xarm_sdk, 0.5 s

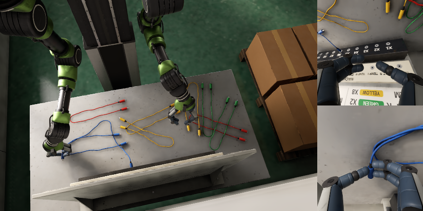R 355 -350 867, 22 2 -97, -11 99 0, 5, tips 0 -10 127, 12 12 130, -12 12 131. L 369 261 1062, 50 -18 -85, 34 94 0, 24, tips 0 21 129, 12 -20 131, -12 -20 131. Base. Camera 694 88 2153, -37 8 -93, 20 98 0
right.set_servo_cartesian([355.1, -349.9, 866.7, 179.9, 12.9, -174.0])
right.set_gripper_position(31)
right.move_thumb(0.0, -9.7, 127.0)
right.move_index(11.5, 11.8, 130.1)
right.move_middle(-11.5, 12.2, 131.0)
left.set_servo_cartesian([368.8, 261.1, 1062.1, 179.9, 32.1, 159.8])
left.set_gripper_position(160)
left.move_thumb(0.0, 20.7, 129.1)
left.move_index(11.5, -20.2, 130.6)
left.move_middle(-11.5, -20.2, 130.6)
base.move(0.0, 0.0, 0.0)

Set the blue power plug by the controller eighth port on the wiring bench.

right.set_servo_cartesian([350.1, -358.8, 855.1, 180.3, 12.9, -174.0])
right.set_gripper_position(0)
right.move_thumb(0.0, -2.7, 124.0)
right.move_index(11.5, 5.8, 127.1)
right.move_middle(-11.5, 4.3, 127.0)
left.set_servo_cartesian([368.9, 261.1, 1062.1, 179.9, 32.1, 159.8])
left.set_gripper_position(161)
left.move_thumb(0.0, 21.0, 129.2)
left.move_index(11.5, -20.1, 131.0)
left.move_middle(-11.5, -20.1, 131.0)
